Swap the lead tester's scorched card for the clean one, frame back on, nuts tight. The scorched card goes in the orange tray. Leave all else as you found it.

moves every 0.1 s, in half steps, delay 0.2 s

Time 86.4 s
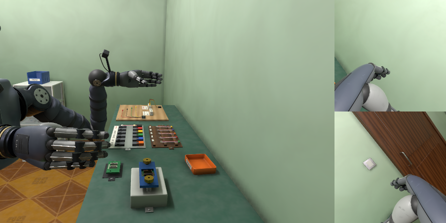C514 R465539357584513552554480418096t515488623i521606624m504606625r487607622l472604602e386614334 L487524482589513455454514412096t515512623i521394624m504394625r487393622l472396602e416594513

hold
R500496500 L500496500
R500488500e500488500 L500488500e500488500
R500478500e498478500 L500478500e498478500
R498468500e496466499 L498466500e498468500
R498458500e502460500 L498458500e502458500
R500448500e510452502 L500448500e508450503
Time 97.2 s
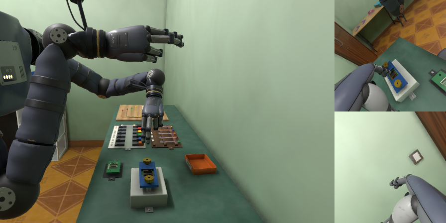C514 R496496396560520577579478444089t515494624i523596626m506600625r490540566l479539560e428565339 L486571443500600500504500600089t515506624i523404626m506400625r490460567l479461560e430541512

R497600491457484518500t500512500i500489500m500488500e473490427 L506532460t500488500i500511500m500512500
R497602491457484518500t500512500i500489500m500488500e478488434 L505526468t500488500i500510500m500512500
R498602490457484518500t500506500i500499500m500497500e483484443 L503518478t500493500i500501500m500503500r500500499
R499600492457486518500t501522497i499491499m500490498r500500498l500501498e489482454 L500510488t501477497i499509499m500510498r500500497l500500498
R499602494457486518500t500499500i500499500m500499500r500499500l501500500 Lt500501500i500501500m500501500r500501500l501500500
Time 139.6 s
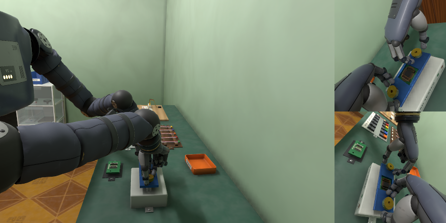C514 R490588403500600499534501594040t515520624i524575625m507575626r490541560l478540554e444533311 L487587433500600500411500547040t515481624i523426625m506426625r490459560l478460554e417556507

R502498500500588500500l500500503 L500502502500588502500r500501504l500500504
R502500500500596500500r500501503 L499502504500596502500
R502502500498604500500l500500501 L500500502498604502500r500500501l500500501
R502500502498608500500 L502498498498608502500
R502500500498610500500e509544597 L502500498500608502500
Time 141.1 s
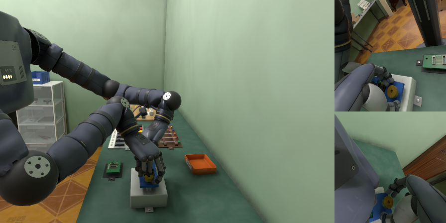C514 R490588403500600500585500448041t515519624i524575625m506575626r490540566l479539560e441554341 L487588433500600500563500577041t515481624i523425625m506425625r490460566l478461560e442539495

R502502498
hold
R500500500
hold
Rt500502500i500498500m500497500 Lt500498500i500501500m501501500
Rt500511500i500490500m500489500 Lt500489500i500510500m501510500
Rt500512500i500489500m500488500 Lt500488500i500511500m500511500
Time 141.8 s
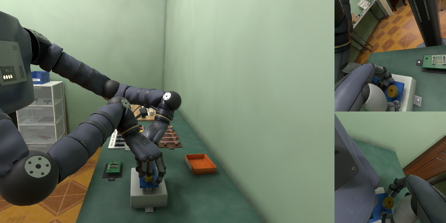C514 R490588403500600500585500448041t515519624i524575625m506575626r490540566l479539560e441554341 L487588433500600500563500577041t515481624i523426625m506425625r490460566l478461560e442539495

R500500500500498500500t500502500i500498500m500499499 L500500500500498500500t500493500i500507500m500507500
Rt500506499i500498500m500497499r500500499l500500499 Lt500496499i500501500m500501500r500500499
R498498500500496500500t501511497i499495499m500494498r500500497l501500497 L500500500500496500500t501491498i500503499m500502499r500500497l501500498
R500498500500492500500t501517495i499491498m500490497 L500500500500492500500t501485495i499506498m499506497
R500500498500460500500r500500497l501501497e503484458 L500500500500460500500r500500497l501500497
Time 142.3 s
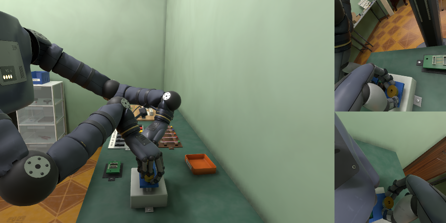C514 R490588403500600500586500450021t515529624i524566625m506565625r490540565l479539559e441554341 L487588433500600500562500579022t515471624i524434625m507434625r490460565l479461559e442539495

R500500498500418500500t501515496i499492498m500492497r500500497l501500497 L500498500500418500500t502485496i499508498m500507498r500500497
R500498498500396500500 L498498500500396500500r500500497l501500497
R498498500500392500500r500500497l500500498e497454402 L498498500500392500500i499509498r500500497
R500500500500392500500l500500498 L498500500500394500500r500500497l500500498
R498500500502394500500r499500497l500500498 L498500498498396500500l500500498e438542519
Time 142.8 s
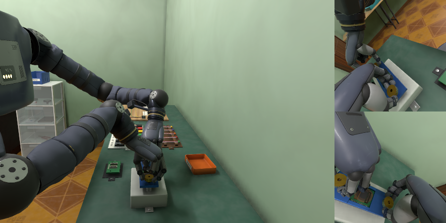C514 R490588403500600499598500518019t516530624i524565625m506564625r491540560l479539554e441547322 L487588433500600501495499600019t514470624i524435625m506436624r490460560l479461555e430545508

R498500500502400500500e512436449 L498498498498402500500r500499498l500500498e444552495
R498500500502408502500t501515495r500501498l500501499 L500498498500410500500
R498500500502414502500 L500500498500414500500
R500500498502418500500 L500498498500416500500t504485495i498507498r499499499l500499499
R500500498502420500500r499501499l500501499 L500498498502418500500
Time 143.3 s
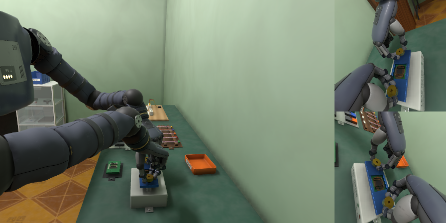C514 R490588403500600499547501588019t515530624i524565625m506564625r490541557l479540552e444532310 L487588433500600499420500559019t514470624i524435625m506436624r491459558l479461552e417556508

R500500500502418500500 L500500498502416500500
R500498500500410500500 L500500498502410500500r500499499l500499499
R500498500500404500500r500502499l500501499 L500498498502406500500
R500500500500398500500 L500500498502398500500e520522400
R498498500502404500500 L500498498502402500500
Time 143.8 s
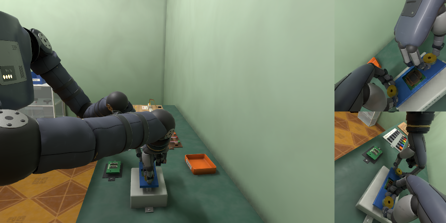C514 R491588403500600499468501595019t516530624i524565625m506564625r490542556l478541551e451529321 L486588433500600499402500482020t514470624i524435625m506436624r490458556l478459551e415567489

R498498500500440500500 L500498498502440502500
hold
R498498500
R498498500500500500500 L500498498502500500500t505484496r500499499l500499500
Lt505487496i499506498m500503499
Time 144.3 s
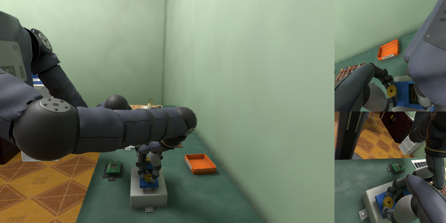C514 R491588403500600500430500571019t516530624i524565625m506564625r490543556l478542550e456528333 L486588433500600499420500440020t514470624i523435625m506436624r490458556l478459551e418568476

Lt505488497i499505498
L498500500500500500500t505486496i499506498
hold
hold
Lt503487496
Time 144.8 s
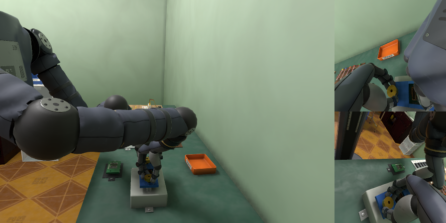C514 R491588403500600500430500571019t515530624i524565625m506564625r490543556l478542550e456528333 L486588433501600499420500440020t515470624i524435625m506436624r490457556l478458551e417569476

L498500500500500500500
hold
Rt500515496
hold
Rt500514496i499494498m500494498 Lt503489497
R498498500500504500500t500506498i500497499m500497499 L500498500500502500500t501495499i499503499m500502499
R500500500500508500500t501500500i500501500m500501500 L502498498502508502500t500501500i500499500m500499500
R500500500500538500500t501498500i500502500m500502500 L502498498502538502500t500502500i500498500m500498500
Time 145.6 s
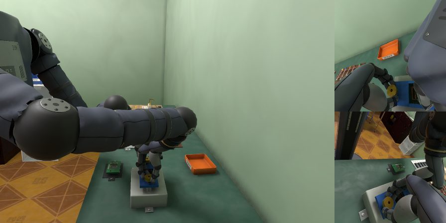C514 R491588403500600500430500571020t515529624i524565625m506564625r490543556l478542550e456528333 L486588433501600499420500440020t515470624i524435625m506436625r490457556l478458551e417569476

R498500498498578500500t501498500i500503500m500503500 L502498498500578500500t500502500i500497500m500497500
R496500497500598500500t500497500i500504500m500504500 L500500500500598500500t500503500i500496500m500496500e488478603
R498498500500600498500t500492500i500508500m500509500r500499502l500499501 L498500502500600500500t500508500i500493500m500492500r500501502l500501501
R500500502500594498500m500509500r500498506l501498505 L498500502498594500500t499509500r500502506l501502505
R500500502502586500500r500499504l500498504 L500498502498586500500t500506500m500495500r500501505l500501503
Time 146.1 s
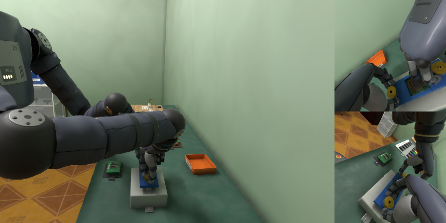C514 R490588402500600499481501598028t515526624i524569625m506568625r490543556l478542551e449530317 L487588432500600501400500494029t516475624i524431625m506432625r490457556l478458551e416564495

R498500500502582500500m500502500r500497504l501499506 L500500502498582500500r500501503l501501505
R498500500500582500500r500498504 L500500500498582500500r500500502l501501504
R498500502500582500500m500499500l501499504 L500500502498584502500i500499500r500500502
R500500502500586500500l500500502 L500500502500586502500r500500502l500501502
R502500500500594498500r500500502l500500501 L502500502500592500500r500500502l500500502
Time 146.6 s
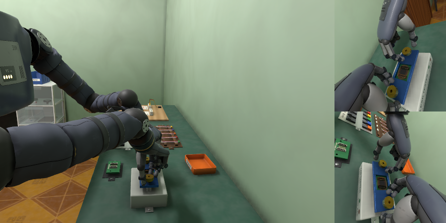C514 R490588402500600499557501582041t515519624i524575625m506576625r490539563l479540558e443534310 L486588432500600501427500568042t515482624i524426625m506425625r490459562l479461557e420553510

R504500501500602498500 L502500500498600500500r500500502
R502500500500606500500r500501501 L502498500498606502500r500500502
R502500500498610500500r500501501 L502500500500608502500t500499500
R502500500498610502500 L502500498500610500500r500501501
R500500502498602502500e506532604 L500498498498602500500
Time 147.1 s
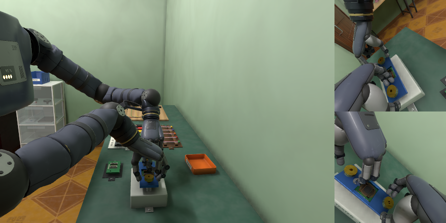C514 R490587403500600501600500505041t515519624i524575625m506575625r490540565l478539559e442548326 L487588433500600501509499600042t515482624i524425625m506425625r490459565l479461560e434543505

R496502499498564502500 L500498500500564500500
R496500499496524499500
L498500500500504500500
L498498498500500500500
R500502500500500502500t500504500i500496500m500496500 Lt500496500i500503500m500503500
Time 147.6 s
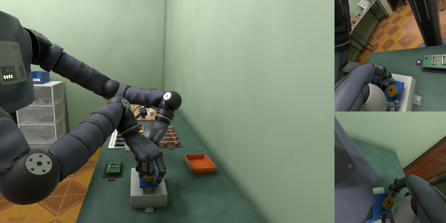C514 R490587403501600500585500448041t515519624i524575625m506575625r490540566l479539559e442553340 L487588433500600500563500577041t515481624i524425625m506425625r490460566l479461560e442539495

Rt500511500i500489500m500488500 Lt500489500i500511500m500511500
R500502500500498500500t500511500i500489500m500488500 L500500500500498500500t500489500
Rt500501500i500499500m500499500 Lt500496500i500504500m500503500
R500500500500498500500t500506498i499498499m500498498r500500499l500500499 L498500500500498500500t500496499i500501500m500501500l500500499
R500500500500496500500t501512496i499495498m500495497r500500497l501500497 L498500500500496500500t501490497i499503499m500503499r500500497l500500497
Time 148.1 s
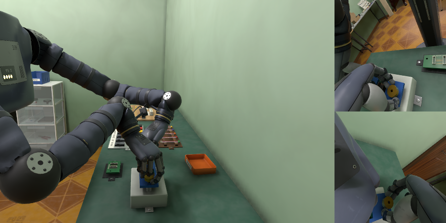C514 R490588403500600500586500449022t515528624i524565625m506565626r490540566l479539559e442553340 L487588433500600500563500578023t515472624i524434625m506435625r490460566l479461560e442539495

R500500500500488500500t501517496i499491498m500491497 L500500500500488500500t501486496i499505499m500506498l501500497
R500498500500452500500m500493498r500500497 L500500500500450500500t502485496i499506499r500500497
R500498498500412500500t501511497i499495499m500495499r500500497l501500498e500468411 L498500500500412500500t502487496i499505498r500500497l501499498
R498498498500392500500t501510497i499497499l500500498 L498500500500394500500t502485496i499507498m499507498l500500498
R500500498502390500500t500512497i499496499r500500497l500500498 L498500500500390500500i499508498r500500497l500500498
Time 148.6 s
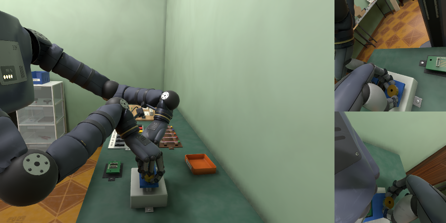C514 R490588403500600500596500472019t515530624i524564625m506565624r490540562l479539556e442550330 L487588433500600500540500592020t515470623i523435625m506435624r490460563l479461557e436543502

R500500498502392500500t500513496i499494498m500493497r500500497l500500498e497444417 L496500497500392500500r500500497l500500498e433536538
R498500500502394500500t500514496l500501498 L498500498498396498500m500506498l500499498e437548512
R500500500502402500500r500501498l500501498e517432456 L500500498498404498500
R500500498502412502500 L500500498500412500500r500499498l500499498
R500498498502418502500 L500500498500418500500
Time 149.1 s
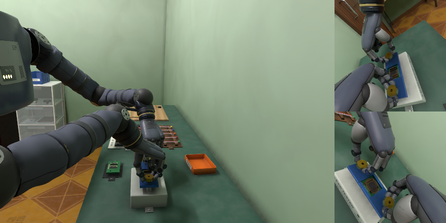C514 R490588403500600499575501566019t515530624i523564625m506565624r490540558l479540553e443534311 L487588433500600500445500584020t515470624i523435625m506436624r491460559l479460553e420552510

R502498498502420500500r499501499l500501499 L500500498500420500500
R502498500502422500500 L500500498502420500500r499499499l500499499
R500498500500418500500 L500500498502418500500
R500498500500410500500r500501499 L500500498502412500500
R500498502502414500500 L500498498502414500500t501485496r500498499
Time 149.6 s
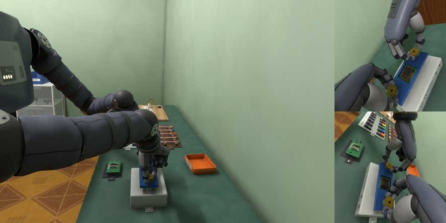C514 R490588403500600499509501600019t515530624i523564625m506565624r490541557l478541551e449527314 L486588433500600499403500523020t515470624i523435625m506436624r490459557l478458551e415563498

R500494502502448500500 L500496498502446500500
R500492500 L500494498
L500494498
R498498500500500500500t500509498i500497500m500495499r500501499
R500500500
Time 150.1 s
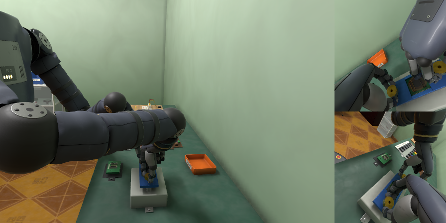C514 R490587403500600500462500592019t515530624i523564625m506565624r490542556l478541551e453528322 L486587433500600499403500474020t514470624i523435625m506436624r490457556l478458551e416567486

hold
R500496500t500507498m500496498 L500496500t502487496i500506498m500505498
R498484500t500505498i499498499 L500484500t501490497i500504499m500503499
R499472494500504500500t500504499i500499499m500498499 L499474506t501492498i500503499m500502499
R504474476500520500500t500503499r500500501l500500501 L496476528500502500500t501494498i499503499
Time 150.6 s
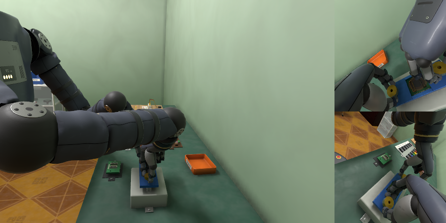C514 R490586403500600500461500592020t515530624i524564625m507566625r490543556l478541551e453527322 L486586433500600500403500475020t515470624i524435625m506436625r490457556l478458551e417567486

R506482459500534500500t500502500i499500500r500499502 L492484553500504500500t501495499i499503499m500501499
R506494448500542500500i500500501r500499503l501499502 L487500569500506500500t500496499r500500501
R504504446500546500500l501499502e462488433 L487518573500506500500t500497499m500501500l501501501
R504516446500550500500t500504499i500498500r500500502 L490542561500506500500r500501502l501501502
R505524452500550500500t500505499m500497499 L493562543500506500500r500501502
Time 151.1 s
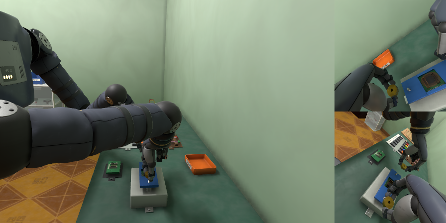C514 R492582393500600500487500599022t515529624i524566626m507566625r490542558l478541553e446525309 L485583444500600500402500478021t515470624i524434625m506436624r490457556l478458551e411565498

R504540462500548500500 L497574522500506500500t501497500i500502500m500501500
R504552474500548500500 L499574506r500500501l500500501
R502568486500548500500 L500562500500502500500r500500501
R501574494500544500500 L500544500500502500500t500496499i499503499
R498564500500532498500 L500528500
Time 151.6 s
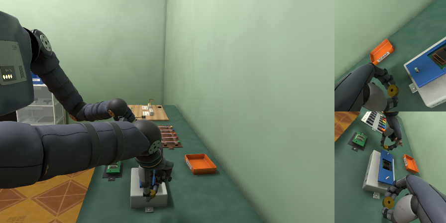C514 R493592383500600500533500594021t515529624i524565626m507566625r490542559l479540554e438527300 L484600452500600500402500482021t515471624i524434625m506435625r490458559l479459553e401567503

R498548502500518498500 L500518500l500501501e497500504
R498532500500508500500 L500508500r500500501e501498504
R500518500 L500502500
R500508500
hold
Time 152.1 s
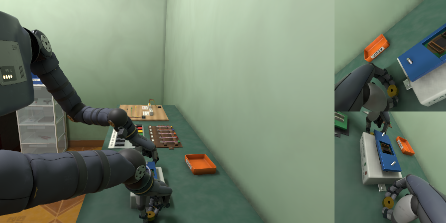C514 R493606383500600500552500585021t515529624i524565626m507566625r490542560l479540554e436533301 L484606452500600500401500483021t515471624i523434625m506435625r490458560l478460554e400567503

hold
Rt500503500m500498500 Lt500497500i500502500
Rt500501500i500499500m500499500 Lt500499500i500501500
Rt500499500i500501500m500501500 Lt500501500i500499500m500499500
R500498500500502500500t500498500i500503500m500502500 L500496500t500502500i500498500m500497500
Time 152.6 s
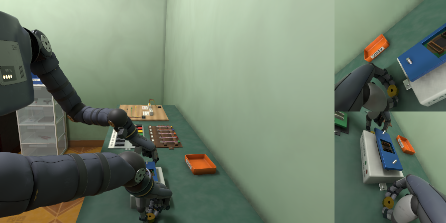C514 R493606383500600500552500586021t515529624i524565626m507566625r490542560l479540554e436533301 L484606452500600500401500483021t514471624i524434625m506435625r490458560l478460554e400567503

R500486500t500497500i500504500m500504500e505488497 L500484500t500503500i500496500m500496500
R500468500t500495500i500506500m500505500 L500466502t500505500i500495500m500494500
R500442502t500487500i500513500m500512500r500499503l500499502 L500440502498500498500t500513500i500487500m500487500r500501503l500500502
R499424504500502500500t500480500i500519500m500519500r500499505l500499504 L500420502492498497500t501520500i500481500m500480500r500502503l501501504
R499418518500512500500t500480500i500519500m500519500 L497418506481492493500i500485500r500501504
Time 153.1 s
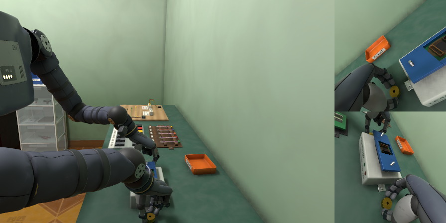C514 R493602383500600500553500585032t515524624i524570626m507571625r490542560l479540554e436530300 L484601452500600500401500483031t514476624i524429625m506430625r490458560l478460555e402566504

R494426538498526500500t500486500r500499503l500500503 L494428511467486489500r500501503
R492446553498538500500r500500502 L494450513460482486500t500504500l500500502
R492472562500544500500 L494470513458482483500r500500502e444502522
R492490564500546500500r500500501l501500501 L494482513458482483500
R492498566500548500500 L494486511458482483500
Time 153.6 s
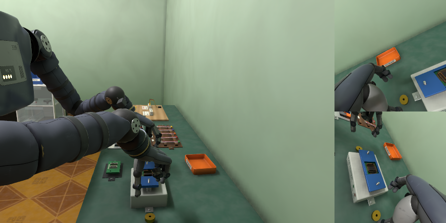C514 R492584392500600500570500572075t515501625i524592626m507592625r490540565l478540559e440529303 L483583453511596475404504472068t515495624i524412625m506411625r490460565l479461559e394565509

R494500564500548500500 L494490511458482483500
R492500564500546500500e528532579 L494492511458482483500
R492500564500546500500e526528583 L494490511458482483500
R493502558500544500500 L495490509462482484500
R493504543500532500500 L495494507470486487500
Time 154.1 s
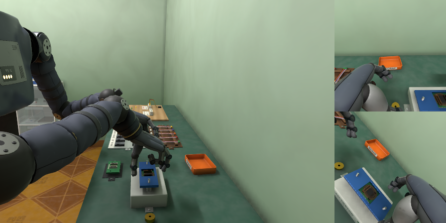C514 R490583409500600500594500535075t515501625i524592626m507592625r490540566l479539559e448539324 L482578455532576443411503455069t515495625i524412625m506411625r490460566l479461560e375568509

R495502530500522500500 L495496503479492493500
R498500514 L498498500490496496500
hold
R500500498500500500500 L500500500500500500500
hold
